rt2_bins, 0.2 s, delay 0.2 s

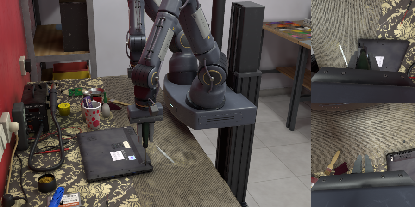R 304 -36 123, 0 0 -100, 8 100 0, 7. L 362 382 129, 0 0 -100, 100 1 0, 26. Base. Camera 588 1452 747, -22 -89 -41, -97 23 1

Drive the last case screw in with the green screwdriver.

0 128 128 128 128 128 128 235 128 128 132 128 128 128 255 128 128 128
